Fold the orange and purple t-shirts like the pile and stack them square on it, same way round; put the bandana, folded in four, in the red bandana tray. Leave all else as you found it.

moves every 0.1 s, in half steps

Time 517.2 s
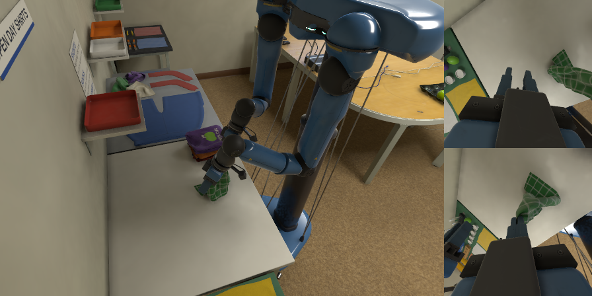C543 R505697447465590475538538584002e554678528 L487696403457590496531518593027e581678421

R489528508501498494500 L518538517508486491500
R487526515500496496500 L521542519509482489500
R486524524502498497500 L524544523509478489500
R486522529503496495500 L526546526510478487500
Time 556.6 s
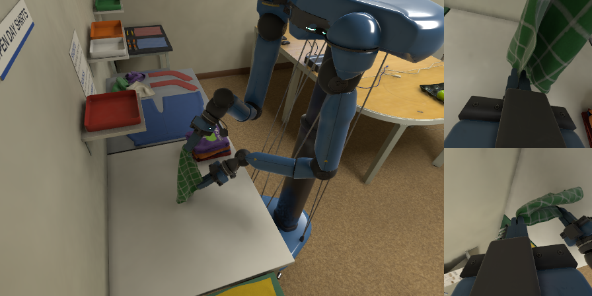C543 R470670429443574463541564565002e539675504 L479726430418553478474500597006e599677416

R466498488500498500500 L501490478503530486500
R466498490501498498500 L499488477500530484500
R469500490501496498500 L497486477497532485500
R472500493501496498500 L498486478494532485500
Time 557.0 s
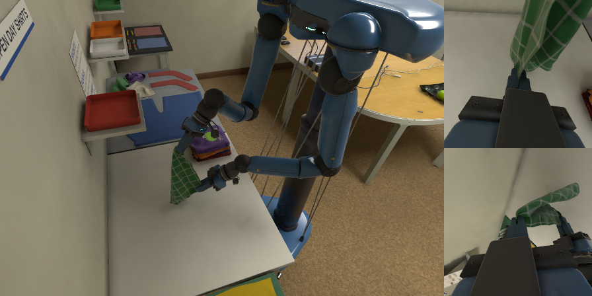C543 R463670426445575462540563566002e534673500 L479723425422562497497502600006e604676420

R475498495501496498500 L498486478493530484500
R475496504501496498500 L498486478493530484500
R474496513503494499500 L497482477492532486500
R475496520503494499500 L497482480489532487500
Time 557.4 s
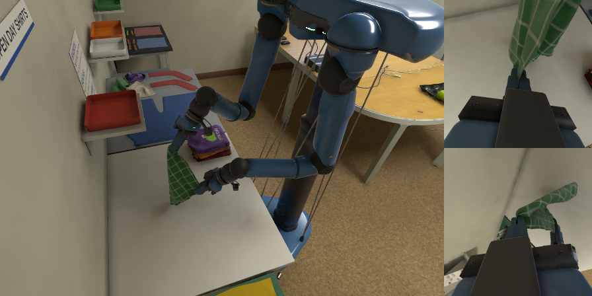C543 R457669428448576461538562569002e530672499 L478719420430571510521507598006e600677423

R477498524 L496480482489532487500
R483498530501498498500 L498482483489532487500
R491500532501498498500 L498482483488530489500
R499500534501498498500 L498482483484530491500
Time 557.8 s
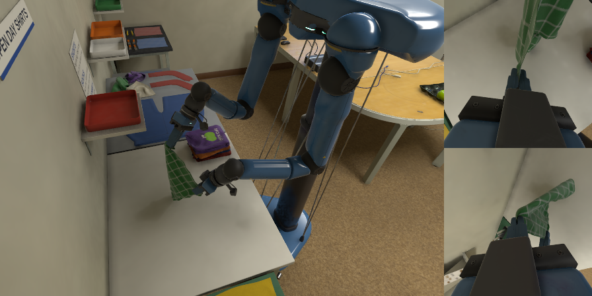C543 R454669434449577461538561570002e529672501 L478715416440578519543512589006e591678423

R504502537 L497484485483530493500
R510504540499500497500 L498484487484530496500
R514504540500500496500 L497484489484530496500
R515504538500500496500 L495482493482530495500
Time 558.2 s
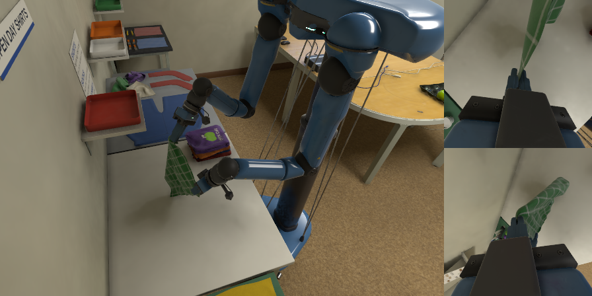C543 R456670443451578461539560570002e531674506 L477712413447582522563521575006e584678422

R517506535 L494482494482530495500
R522504535499502497500 L493482496483530497500
R526504535500502496500 L492482498485530498500
R529506535500504496500 L492480498485530498500
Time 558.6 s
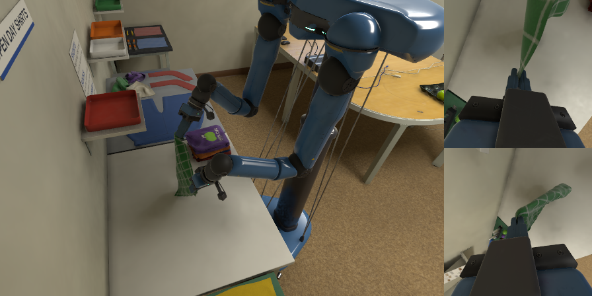C543 R461671451453579461541559569002e536676511 L475708412454586522579528555006e577678420

R531506534498506495500 L490482497484530500500
R533504530498506495500 L490482497482530499500
R536506525498506495500 L490482497482530499500
R539506520498508495500 L492482498484530500500
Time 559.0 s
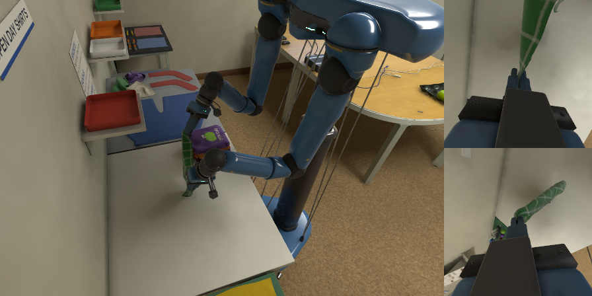C543 R469672457454580462547558566002e542677516 L473704412460589521589533531006e571677418

R540506515498508495500 L492482498484530500500
R542508512500506496500 L491484500483530497500
R542508512498506495500 L489486503483530497500
R541508509497508496500 L488486505484530500500
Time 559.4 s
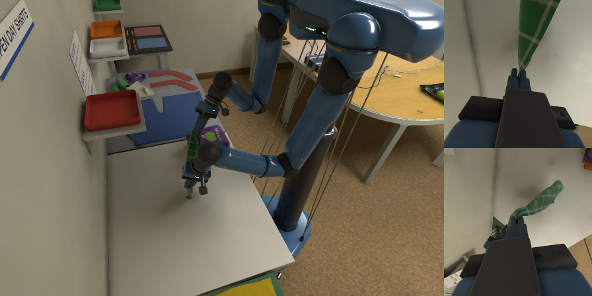C543 R478674459455582464553557563002e548678521 L471700412465592518594535506006e565676417

R541510509498508495500 L488484505484530500500
R542510507497508494500 L490484506484530500500
R540510506497508494500 L490484506483530502500
R539510504497510494500 L489484508483530502500
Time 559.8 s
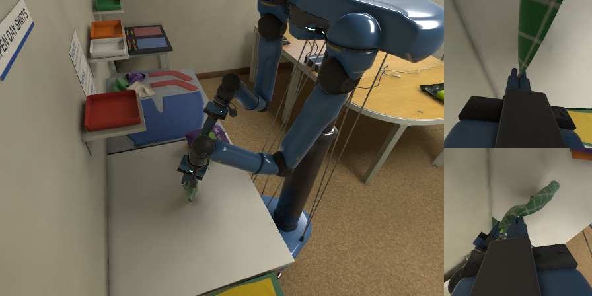C543 R487676461456583465559556558002e554678526 L468697413468594514592534479006e560675417

R539512499495510493500 L487484507484528505500
R540512495493510492500 L488486509484528505500
R540512490493510492500 L488486509483530506500
R540512486492510493500 L488486509483530506500
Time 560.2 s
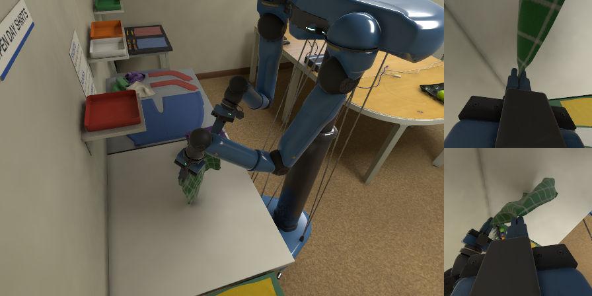C543 R496679459458583464566555550002e557678531 L466694415467594509583534455006e557674418

R539512483491510492500 L489486512483530506500
R536512481492510491500 L490486513484528507500
R533514477494510490500 L490486513485528510500
R530514476496510491500 L490488513487530511500
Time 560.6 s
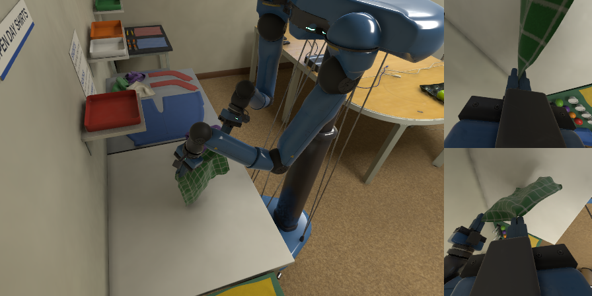C543 R503682455461584463574553542002e558678535 L463691418462592506568532434006e556674420

R527514472495510493500 L490490513487530511500
R527514469495510493500 L490490513489530512500
R526514466496508491500 L492490514489530512500
R524514465494508490500 L492490514489530512500
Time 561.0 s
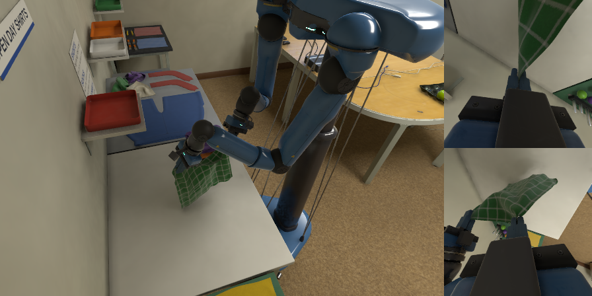C543 R509685448463585463580550535002e556678533 L461689421456589507548530418006e558674420

R522512464493510492500 L491490516489530512500
R518510469497508494500 L494492515491526511500
R513508473498506495500 L496494511493520508500
R509506484
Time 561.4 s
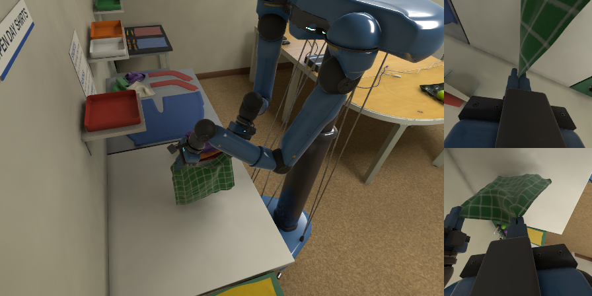C543 R512688441465586463584547529002e554678529 L460688423451587509531527409006e559675421

R502502497498500499500 L499500502499502502500
L500500500
hold
hold
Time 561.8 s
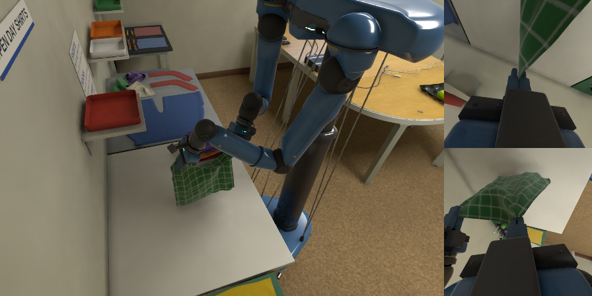C543 R512688441465586462584547529002e554678529 L460688424451586509531527409006e560675421

hold
hold
hold
hold
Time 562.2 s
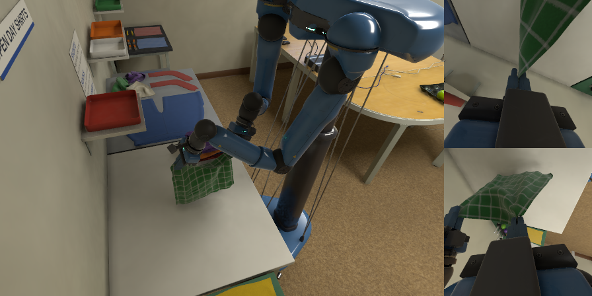C543 R512688441465586462584547529002e554678529 L460688423451586509531528409006e560675421

hold
hold
hold
hold
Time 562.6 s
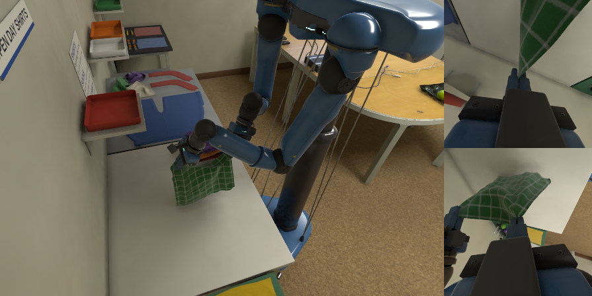C543 R512688441465586462584547529002e554678529 L460688423451586509531528409006e560675421

hold
hold
hold
hold
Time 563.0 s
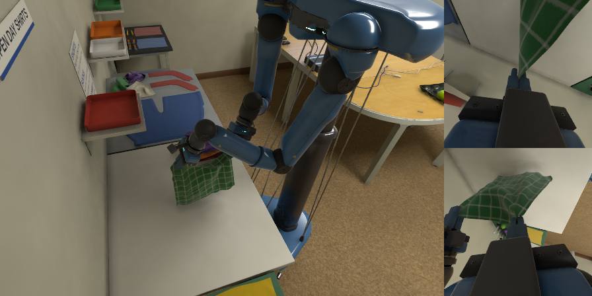C543 R512688441465586462584547529002e554678529 L460688423451586509531528409006e560675421

hold
hold
hold
hold
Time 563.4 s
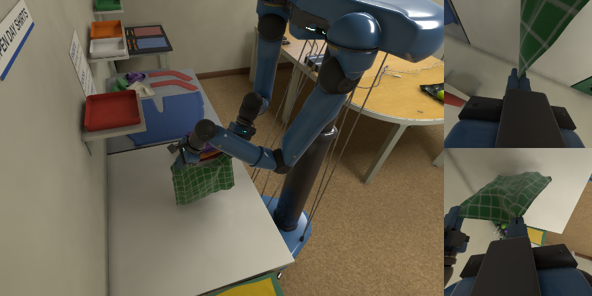C543 R512688441465586462584547529002e554678529 L460688423451586509531528409006e560675421

hold
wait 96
R503496502 L500498500500502500500
R507494504 L500494500501502498500
R510492506500502500500 L500492500
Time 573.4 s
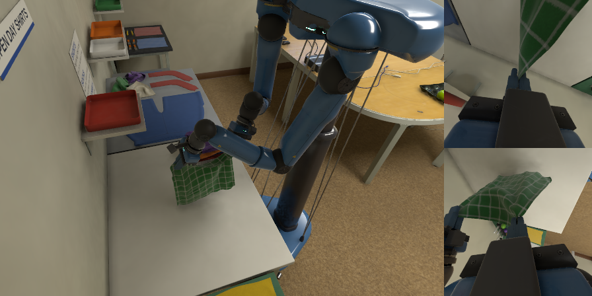C543 R513687441465586462584547529002e554678529 L460687423451587510530528409006e559674421

R509492508 L500492500501500498500
R511492509499502497500 L502490501501500498500
R511492509 L500490500502502497500
R509492508 L500492500
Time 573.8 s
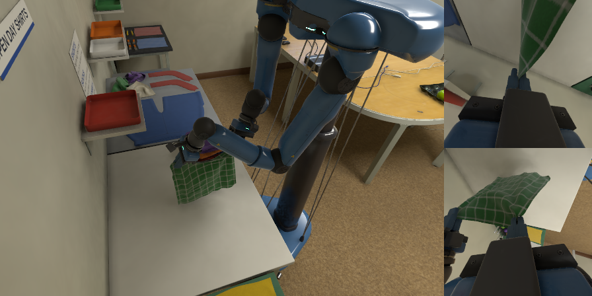C543 R515685443466586462585546527002e554678530 L460685423453587511530528409006e557674420

R506492506 L500494500
L500496500
hold
R502500501
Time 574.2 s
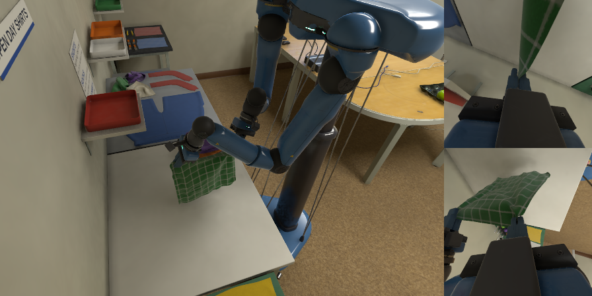C543 R516684444466586462585546527002e554678530 L460684423453588511530528409006e556674420

hold
hold
hold
hold
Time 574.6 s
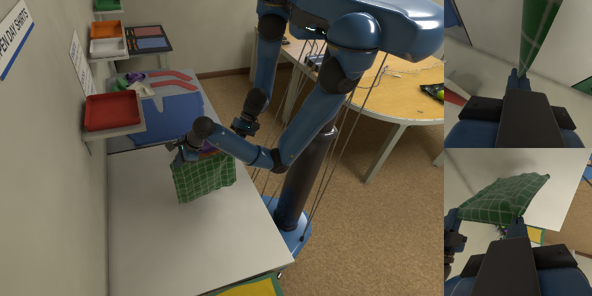C543 R516685444466586462585546527002e554678531 L460684423453588511530528409006e556674420

B499501500
B493504500
B484510500
R505498498 L505496498500500500500 B473517500
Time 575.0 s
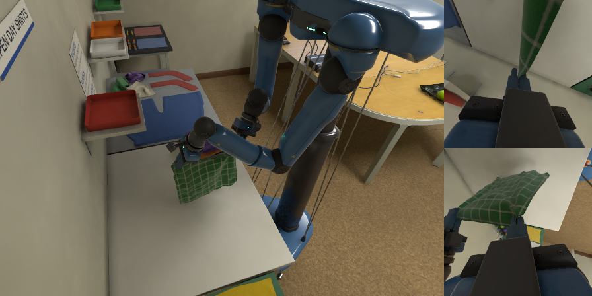C543 R519685443466586462585545527002e557678530 L462685423454588511530528409006e560674420

B465522499
L514494496 B460526499
B459527499
B460525500
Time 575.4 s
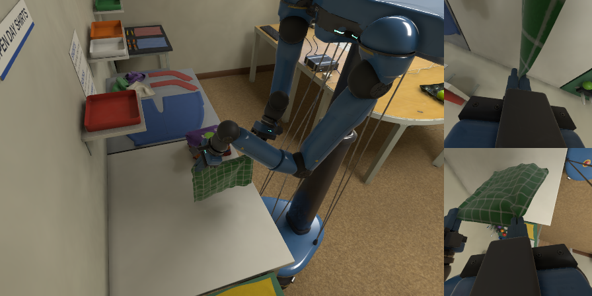C543 R540684438465586462585546527002e577678524 L483684418453588511530528409006e579674414

B465522500
B472518500
B481513499
B490506499
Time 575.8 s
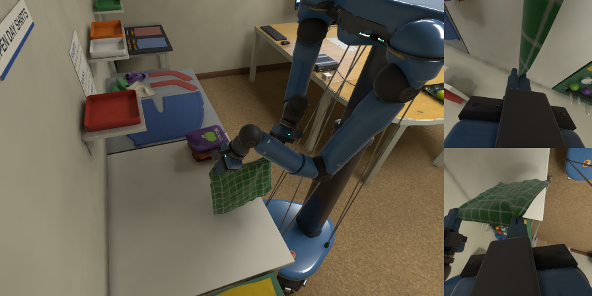C543 R555684434465586462585546527002e592678521 L498684414453588512530528409006e594674410

hold
hold
hold
hold
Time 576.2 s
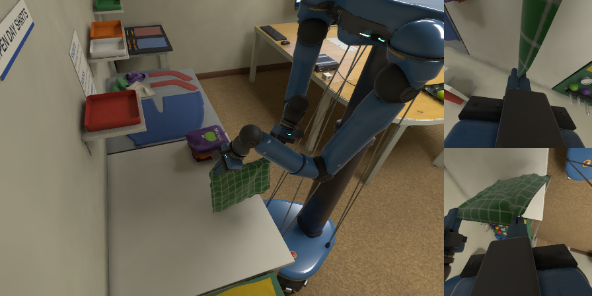C543 R554685434466586462585546527002e592678521 L498685414454588512530528409006e594674410

hold
hold
hold
hold
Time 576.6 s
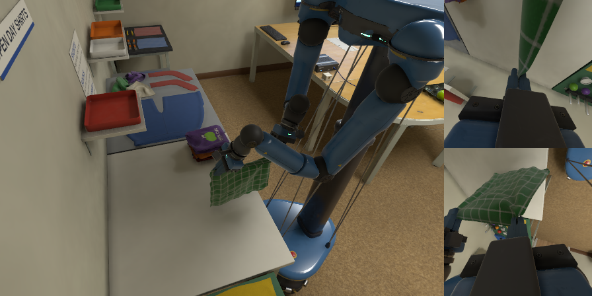C543 R555684434465586462585546527002e592678520 L499684414453588512530528409006e594674410

hold
hold
hold
hold
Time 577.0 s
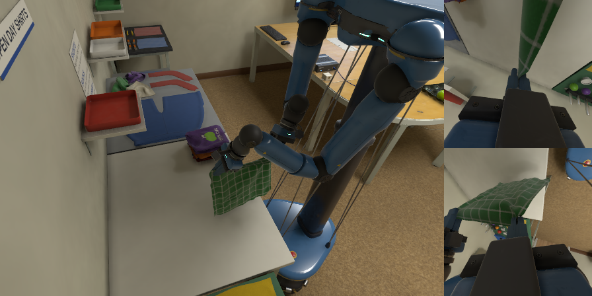C543 R554685434466586462585546527002e592678520 L498685414454588512530528409006e594674410

hold
hold
hold
hold
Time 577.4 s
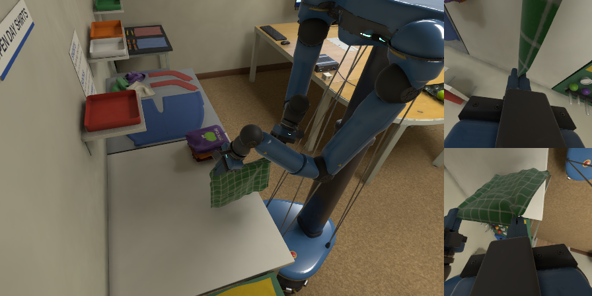C543 R555684434465586462585546527002e592678520 L498684414453588512530528409006e594674410

hold
hold
hold
hold
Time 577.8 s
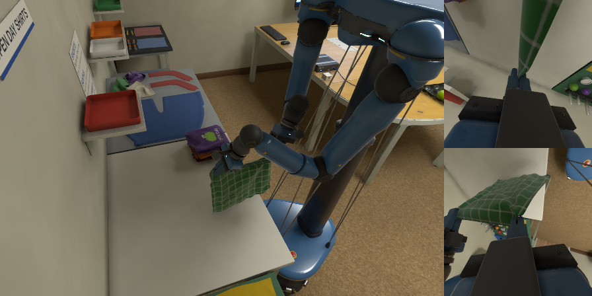C543 R554685434465586462585546527002e592678520 L498685414453588512530528409006e594674410

hold
hold
hold
hold
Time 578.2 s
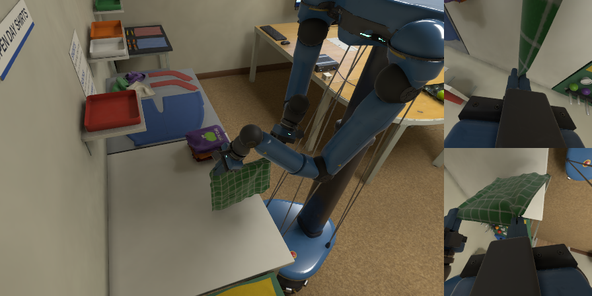C543 R554685434465586462585546527002e592678520 L498685414453588512530528409006e594674410

hold
hold
hold
hold
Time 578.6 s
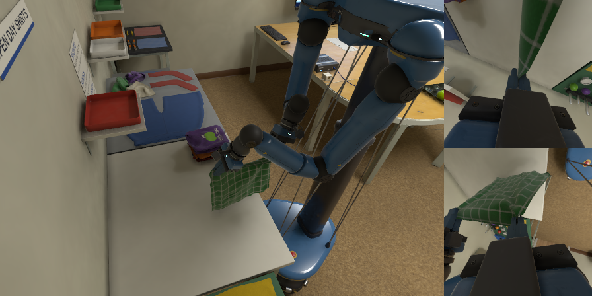C543 R555685434465586462585546527002e592678520 L498684414453588512530528409006e594674410

hold
hold
hold
hold
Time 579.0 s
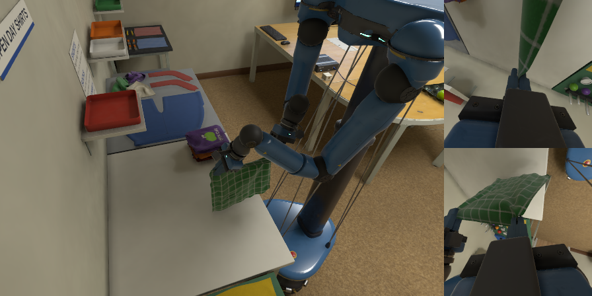C543 R554685434465586462585546527002e592678520 L498685414453588512530528409006e594674410

hold
hold
hold
hold
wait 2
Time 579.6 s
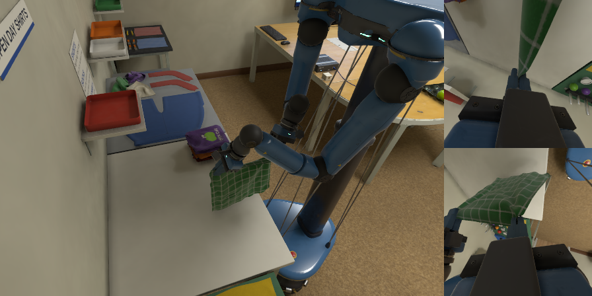C543 R554685434465586462585546527002e592678520 L498685414453588512530528409006e594674410

hold
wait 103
R503506502 L503502502
R505512503 L505504503
R507518504501502498500 L506508506498498499500
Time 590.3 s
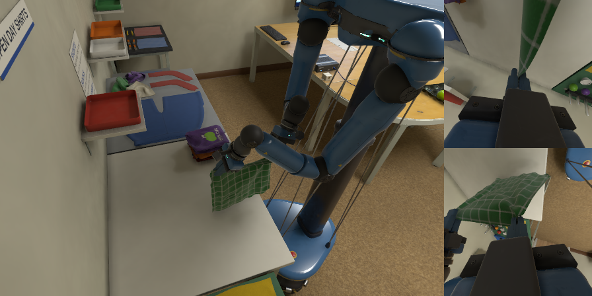C543 R555686434466586463585546527002e593678522 L499685414454588511530528409006e595674411

R507524504500502496500 L508510507
R506526506 L505514507499498497500
R502526508500500496500 L501516510
R500528512500500496500 L499520513499498497500
